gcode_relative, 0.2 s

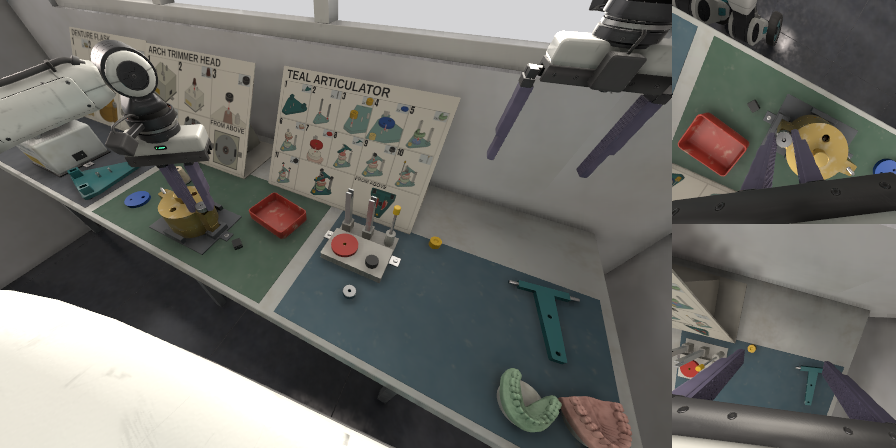R 600 -161 227, 0 0 -100, 0 -100 0, 128. L 402 441 92, 0 0 -100, -50 87 0, 25. Base. Camera 143 28 469, 62 24 -75, 36 -93 0

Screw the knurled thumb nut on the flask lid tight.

T2 G91 G1 X-0.2 Y0.4 Z0.0 A0.0 B-0.1 C-25.0 S0.5
